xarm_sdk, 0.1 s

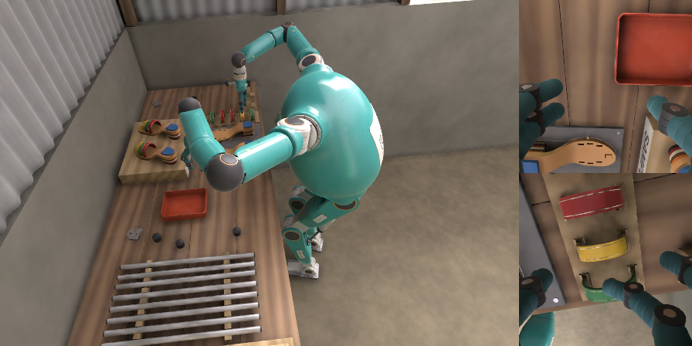R 424 -283 86, 1 0 -100, 20 -98 0, 68, tips 0 -56 146, 12 54 147, -12 4 145. L 385 294 200, -1 0 -100, 95 32 -1, 73, tips 0 46 145, 12 -44 146, -12 -44 147. Base. Camera -45 1010 956, 21 -67 -71, -97 -25 -4
right.set_servo_cartesian([423.6, -282.7, 85.6, 179.9, -0.4, 11.8])
right.set_gripper_position(457)
right.move_thumb(0.0, -55.8, 145.9)
right.move_index(11.5, 54.1, 146.6)
right.move_middle(-11.5, 4.3, 144.8)
left.set_servo_cartesian([385.4, 294.4, 200.2, -179.4, -0.3, 108.7])
left.set_gripper_position(492)
left.move_thumb(0.0, 45.7, 145.4)
left.move_index(11.5, -44.4, 146.4)
left.move_middle(-11.5, -44.5, 146.5)
base.move(0.0, 0.0, 0.0)

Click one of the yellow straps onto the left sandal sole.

right.set_servo_cartesian([423.5, -281.0, 80.8, 179.9, -0.5, 11.5])
right.set_gripper_position(440)
right.move_thumb(0.0, -50.6, 145.9)
right.move_index(11.5, 51.6, 146.6)
right.move_middle(-11.5, 4.1, 145.7)
left.set_gripper_position(490)
left.move_thumb(0.0, 45.9, 145.8)
left.move_index(11.5, -44.3, 146.4)
left.move_middle(-11.5, -44.4, 146.6)
base.move(-0.1, -0.1, 0.0)
